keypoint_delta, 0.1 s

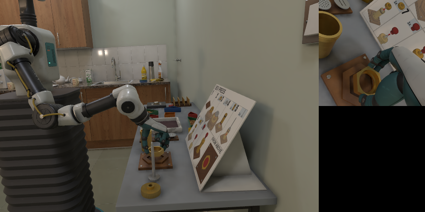R -33 328 764, -2 100 -1, 86 3 51, 52, tips 15 13 124, 24 80 126, 6 80 125, -10 43 56, -22 42 51. Base. Camera 383, -1 21 98, 100 5 0

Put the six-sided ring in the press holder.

R500503500513500507488499492t501518497i499491499m500491498r500500500l500500500 B500500500
